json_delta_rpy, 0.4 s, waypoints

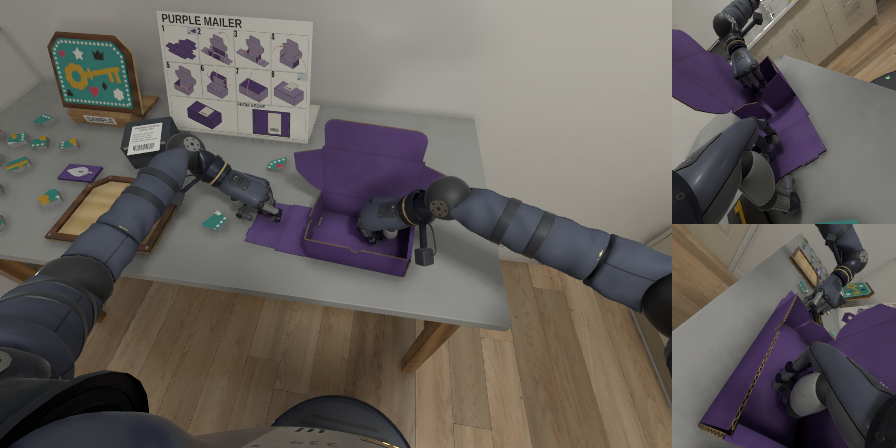R 511 1 17, 18 -1 -98, 7 100 1, 0, tips 12 42 120, 24 44 123, 6 52 125, -10 42 60, -21 40 54. L 521 270 1, -1 -16 -99, 4 99 -16, 29, tips 16 -16 107, 16 -77 107, 6 -44 74, -10 -40 66, -22 -39 60. Base. Camera 120 14 602, 58 11 -81, 19 -98 0

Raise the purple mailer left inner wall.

{"right": {"position": {"x": -2.7, "y": -4.2, "z": -11.1}, "rotation": {"roll": -0.7, "pitch": 0.5, "yaw": 0.1}, "thumb": {"thumb_x": 1.0, "thumb_y": -1.0, "thumb_z": 0.0}, "index": {"index_x": 4.4, "index_y": 7.7, "index_z": 2.9}, "middle": {"middle_x": -0.1, "middle_y": -1.7, "middle_z": -0.9}, "ring": {"ring_x": -0.1, "ring_y": -0.1, "ring_z": 0.1}, "little": {"little_x": 0.4, "little_y": 0.1, "little_z": 0.0}}, "left": {"position": {"x": -0.4, "y": -11.4, "z": -2.3}, "rotation": {"roll": 0.0, "pitch": 0.2, "yaw": 0.0}, "thumb": {"thumb_x": 0.0, "thumb_y": 0.2, "thumb_z": -0.1}, "index": {"index_x": -0.2, "index_y": -0.6, "index_z": 0.5}, "middle": {"middle_x": 0.0, "middle_y": -0.7, "middle_z": 0.1}, "ring": {"ring_x": 0.0, "ring_y": 0.0, "ring_z": -0.6}, "little": {"little_x": 0.4, "little_y": -0.3, "little_z": 0.1}}}
